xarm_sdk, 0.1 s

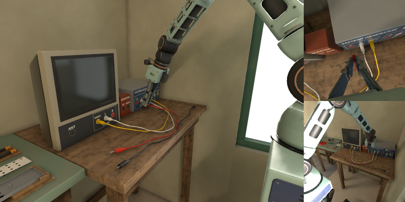R 616 -176 57, 38 4 -93, 7 -100 -1, 11. Camera 106 510 318, 55 -78 -29, -82 -57 0
arm.set_servo_cartesian([615.6, -176.2, 56.7, -179.5, -22.3, 4.0])
arm.set_gripper_position(70)

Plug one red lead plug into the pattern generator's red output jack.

arm.set_servo_cartesian([620.1, -176.5, 57.7, -179.5, -22.2, 4.0])
arm.set_gripper_position(0)
